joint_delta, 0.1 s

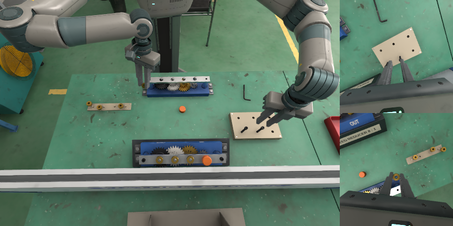R joints 94 37 -95 132 -99 94 -46, 484 -170 142, 17 -14 -98, -63 -77 0, 24. L joints 83 33 -77 68 -98 96 6, 743 286 124, -1 -1 -100, 47 88 -1, 28. Torso joints 735. Base. Camera 933 -126 736, -44 7 -90, 18 98 -1

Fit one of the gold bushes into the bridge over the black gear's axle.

R497405514520525518613477 L497493497464489487500500 B500500500
